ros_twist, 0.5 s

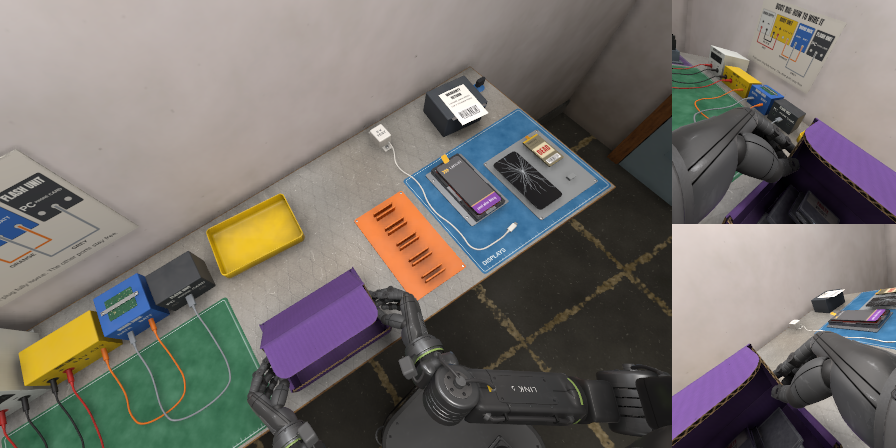R 442 -42 149, 84 35 -41, 39 -92 1, 4, tips 10 30 104, 19 48 107, 3 45 105, -10 39 101, -23 40 92. L 485 165 149, 64 -65 -41, -72 -69 -1, 4, tips 15 -31 104, 19 -50 107, 3 -46 106, -10 -38 102, -23 -40 92. Base. Camera 341 44 808, 37 -20 -91, -67 -73 -11

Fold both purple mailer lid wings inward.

right_twist: {linear: {x: -0.019, y: -0.004, z: -0.028}, angular: {x: -0.01, y: 0.01, z: 0.05}}
right_gripper: {position: 0.000}
right_thumb: {thumb_x: 0.007, thumb_y: -0.001, thumb_z: 0.001}
right_index: {index_x: 0.000, index_y: 0.000, index_z: 0.000}
right_middle: {middle_x: 0.000, middle_y: 0.000, middle_z: 0.000}
right_ring: {ring_x: 0.000, ring_y: 0.000, ring_z: 0.000}
right_little: {little_x: 0.000, little_y: 0.000, little_z: 0.000}
left_twist: {linear: {x: -0.016, y: 0.013, z: -0.029}, angular: {x: 0.02, y: 0.02, z: -0.06}}
left_gripper: {position: 0.000}
left_thumb: {thumb_x: 0.002, thumb_y: -0.001, thumb_z: -0.002}
left_index: {index_x: 0.000, index_y: 0.000, index_z: 0.000}
left_middle: {middle_x: 0.000, middle_y: -0.003, middle_z: 0.003}
left_ring: {ring_x: 0.000, ring_y: 0.000, ring_z: 0.000}
left_little: {little_x: 0.000, little_y: 0.000, little_z: 0.000}
cmd_vel: {linear: {x: 0.000, y: 0.000}, angular: {z: 0.000}}
